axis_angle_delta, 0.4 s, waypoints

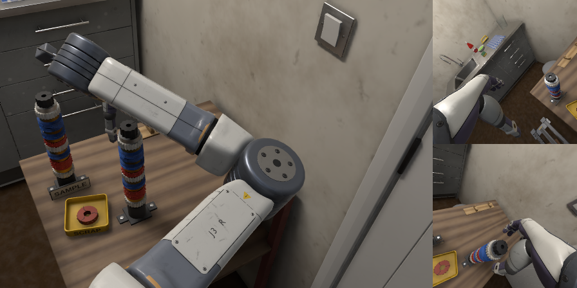R 553 -319 296, 0 0 -100, 70 -71 0, 76, tips 15 2 124, 24 93 126, 6 93 126, -10 41 64, -22 40 58. L 625 -8 417, 0 0 -100, -100 0 0, 96, tips 15 12 123, 21 -106 124, 4 -106 125, -13 -107 122, -28 -104 102. Base. Camera -76 -297 828, 69 -23 -68, -25 -97 7

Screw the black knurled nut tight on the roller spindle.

right position: -2.3 1.3 4.4; rotation: 0.48 0.78 -0.40 0.1; gripper: 9.6; thumb: 0.0 -1.4 -0.1; index: 0.0 1.3 -0.2; middle: 0.0 1.4 0.0; ring: 0.0 -0.1 0.1; little: 0.1 -0.1 0.2
left position: 0.0 0.0 0.0
base: 0.0 0.0 0.0
